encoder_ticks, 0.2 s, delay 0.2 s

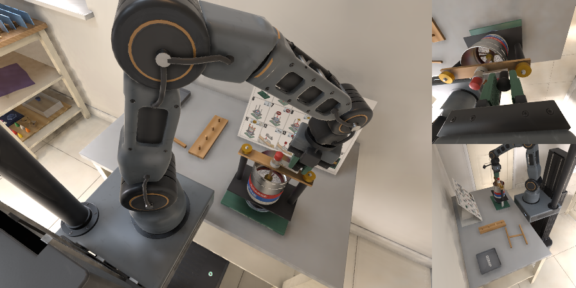R joints 54 6 116 3 62 -54, 281 -285 285, 0 8 -100, -2 -100 -8, 23. Torso joints 509. Base. Camera -100 -217 741, 57 25 -78, 45 -89 5
2657,2117,3369,2081,2751,1432,23,509,0,0,2048

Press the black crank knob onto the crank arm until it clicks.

2646,2099,3384,2059,2729,1455,0,509,0,0,2048
